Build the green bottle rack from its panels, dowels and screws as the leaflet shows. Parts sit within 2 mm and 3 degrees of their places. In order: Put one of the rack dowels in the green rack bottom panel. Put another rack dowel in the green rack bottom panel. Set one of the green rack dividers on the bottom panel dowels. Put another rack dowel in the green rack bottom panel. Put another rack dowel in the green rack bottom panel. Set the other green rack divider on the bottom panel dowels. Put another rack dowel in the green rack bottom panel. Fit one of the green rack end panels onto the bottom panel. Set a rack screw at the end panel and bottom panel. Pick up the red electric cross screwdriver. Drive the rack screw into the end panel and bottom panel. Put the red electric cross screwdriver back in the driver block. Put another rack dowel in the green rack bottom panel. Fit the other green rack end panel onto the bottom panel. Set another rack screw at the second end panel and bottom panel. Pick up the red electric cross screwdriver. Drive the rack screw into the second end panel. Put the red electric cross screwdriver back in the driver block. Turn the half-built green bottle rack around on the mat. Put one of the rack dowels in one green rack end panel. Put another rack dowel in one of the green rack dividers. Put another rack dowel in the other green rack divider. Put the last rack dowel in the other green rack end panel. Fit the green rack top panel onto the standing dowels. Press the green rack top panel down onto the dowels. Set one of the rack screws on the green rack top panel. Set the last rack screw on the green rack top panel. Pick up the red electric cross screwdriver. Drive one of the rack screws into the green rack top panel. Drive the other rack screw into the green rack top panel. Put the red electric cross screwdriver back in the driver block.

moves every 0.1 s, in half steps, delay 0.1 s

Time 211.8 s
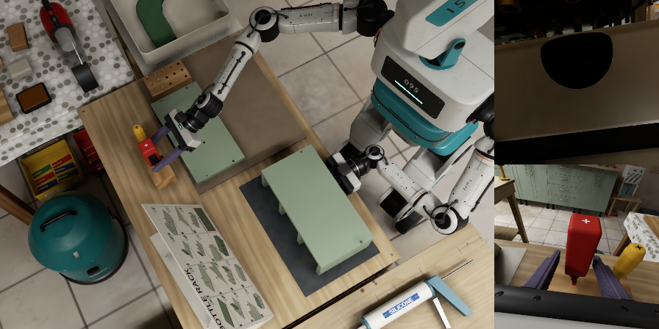C567 R405874414425550457451500587067e497827505 L523892389413500451549500413016e628875365

hold
R501500502500500500460
R502500499500500500490
R502500499500500500490
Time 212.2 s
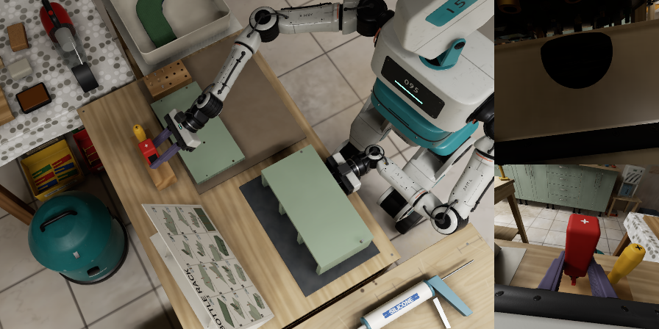C567 R405874414425550457451500587042e497827505 L523892389413500451549500413016e628875365

R502500499500500500490
hold
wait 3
R500480500
R500456500
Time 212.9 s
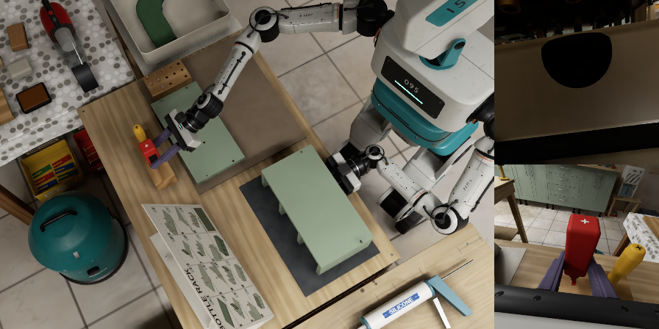C567 R405874414425550457451500587042e497827505 L523892389413500451549500413016e628875365

R500428500e498466509
R502416501e499462511
R505410503e499462511
R508410506e499464511
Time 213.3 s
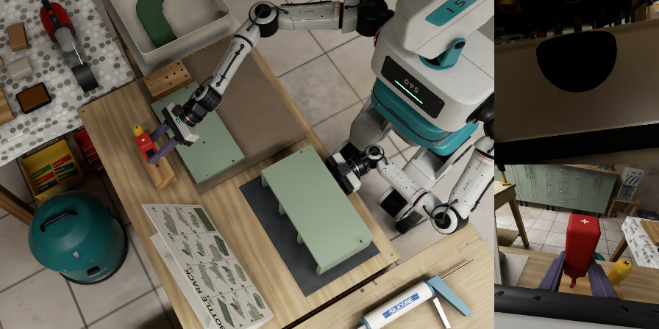C567 R405861414425551457451500587042e497821506 L523892389413500451549500413016e628875365

R520418511e502468520
R527432515e505474530
R520462511
R506486505
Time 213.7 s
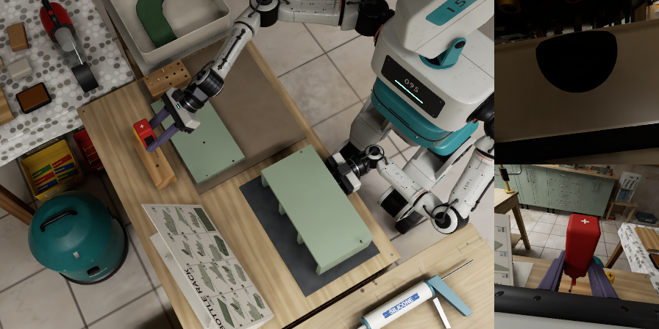C567 R409844416425550457451500587042e497814510 L523892389413500451549500413016e628875365

hold
hold
R524496491499496502500
R549496477499492502500
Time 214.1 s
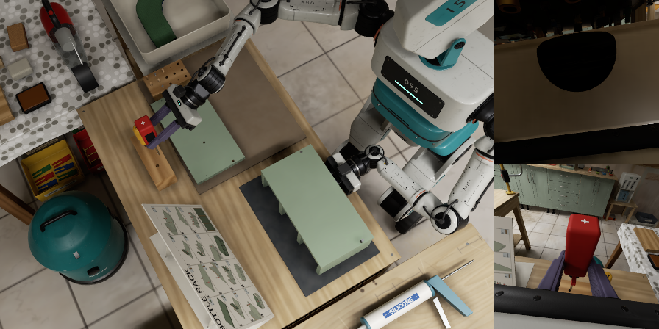C567 R410843417425551457451500587042e497814511 L523892389413500451549500413016e628875365

R577494465500486500500
R600494456500480500500
R614492447500478500500
R621494445499476498500
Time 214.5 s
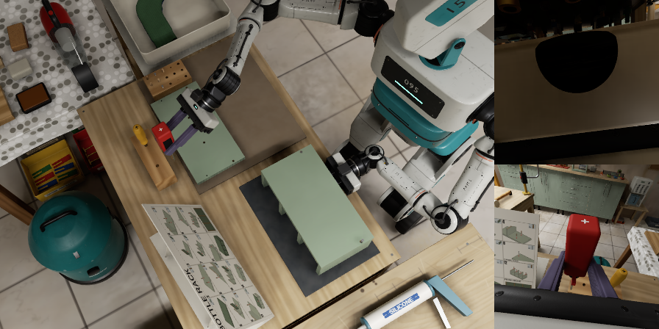C567 R425842410429550450442500581042e498814514 L523892389413500451549500413016e628875365

R623492445499476498500e500492500
R623494445500476500500e499488490
R623494443500476500500
R623496445502476499500
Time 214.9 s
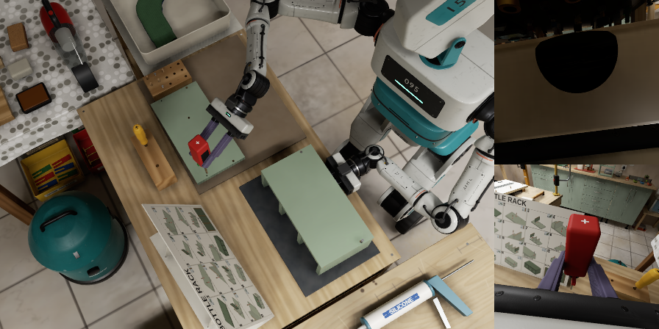C567 R452841398439550438429500570042e498813514 L523892389413500451549500413016e628875365

R623490445500476500500
R623492445500476500500
R624494447500476500500
R624494447500476500500
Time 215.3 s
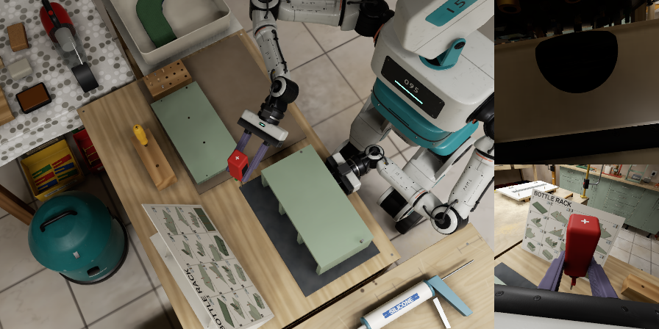C567 R479840385451550429417500556042e497812507 L523892389413500451549500413016e628875365

R622492447500476500500
R624492447499476498500
R624494448499476498500
R624494448500476500500e511488430
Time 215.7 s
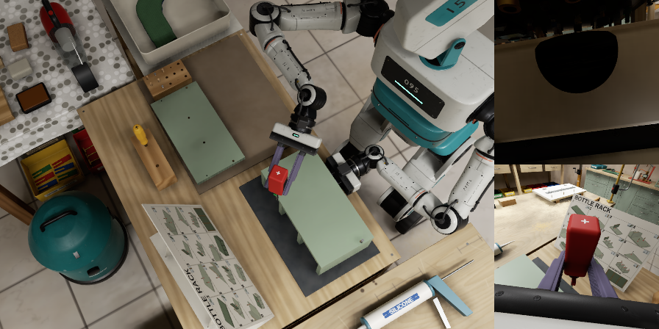C567 R506839374465551421409500541042e497811494 L523892389413500451549500413016e628875365

R622492447498476501500e516488426
R623492449500476500500e521486425
R623494449500476500500
R623494449498476501500
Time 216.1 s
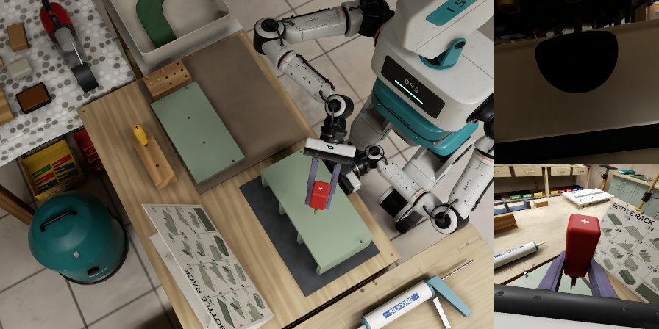C567 R533838362480551416403500523042e501808478 L523892389413500451549500413016e628875365

R617492453498478499500
R606492458499480498500
R582494467500484500500
R554496480498488501500
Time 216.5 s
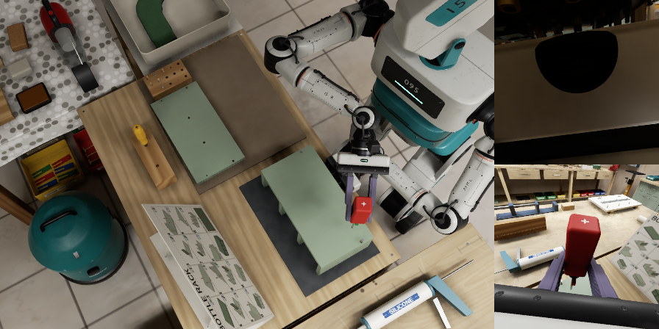C567 R559837351494551414400500507042e509807461 L523892389413500451549500413016e628875365

R525496493
hold
R501498502
hold
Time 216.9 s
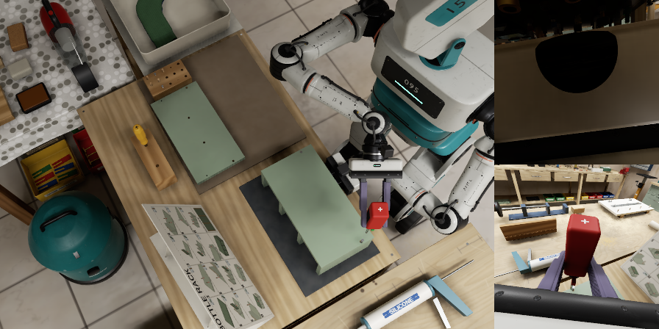C567 R566837349499550414400500502042e511806457 L523892389413500451549500413016e628875365

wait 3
R498496501
hold
hold
R502498501
hold
hold
R496502495
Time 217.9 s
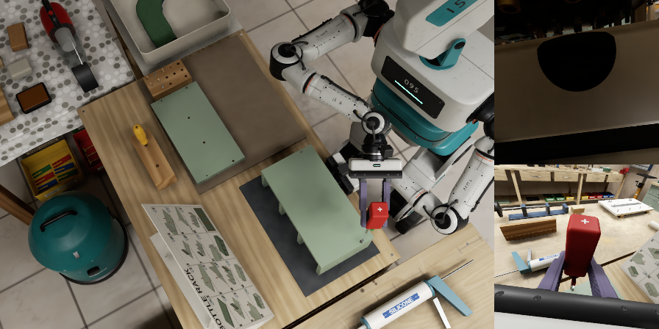C567 R566837349499550414400500502042e511807457 L523892389413500451549500413016e628875365

R492508488
R491512484
R494514485
R497512490
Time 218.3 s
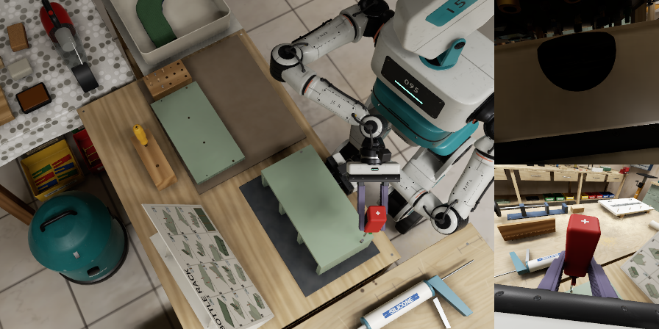C567 R564839346499551414400500502042e511808457 L523892389413500451549500413016e628875365

R499508498
R501506502
R501506502
R501508502502500499500
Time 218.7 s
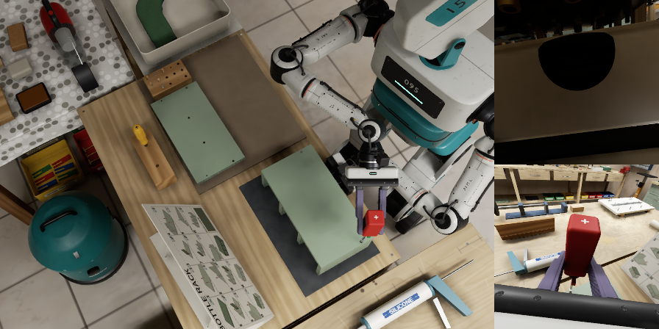C567 R564841345499550414400500502042e512809456 L523892389413500451549500413016e628875365

R500506500
R500510500504500501500
R499516498
R499522498504500501500
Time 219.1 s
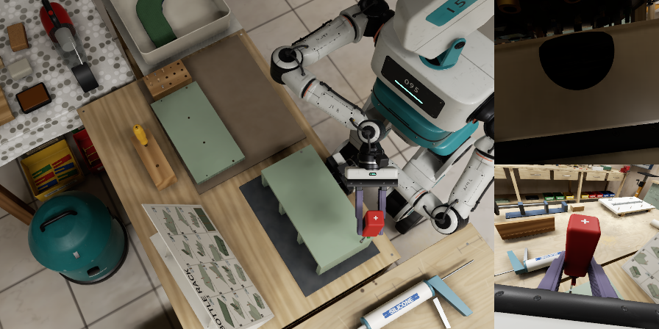C567 R564842345499551414400500502042e512809456 L523892389413500451549500413016e628875365

R498528499506500500500
hold
hold
R498528501
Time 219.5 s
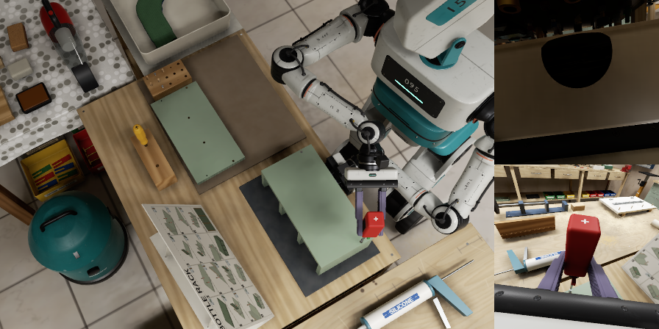C567 R564842344499551414400500501042e512809456 L523892389413500451549500413016e628875365

hold
hold
hold
R498528499
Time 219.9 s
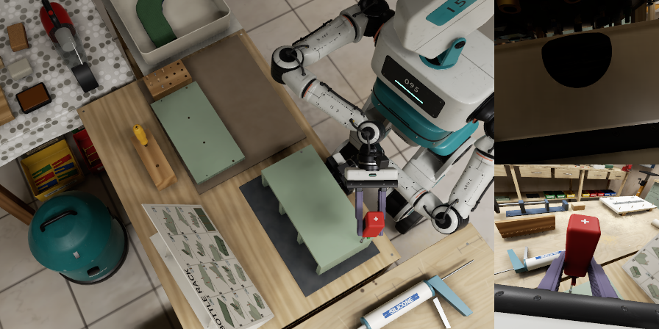C567 R564842344499552414400500501042e512809456 L523892389413500451549500413016e628875365

hold
R498528499
R498528499
R498530499
